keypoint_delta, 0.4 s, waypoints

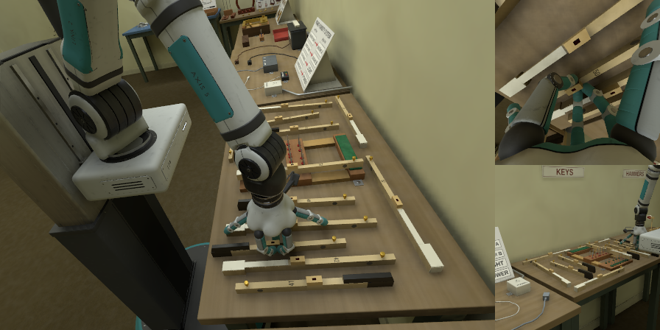R -23 507 349, 0 100 0, -2 0 -100, 12, tips 0 -13 148, 112 -36 129, 8 12 147, -8 12 147, -113 -36 129. Base. Camera 537, -11 61 78, 98 17 0

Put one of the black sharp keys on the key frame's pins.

R500482501501499504501499495t500532474i490503508m484476479r517476478l510503508 B500500500
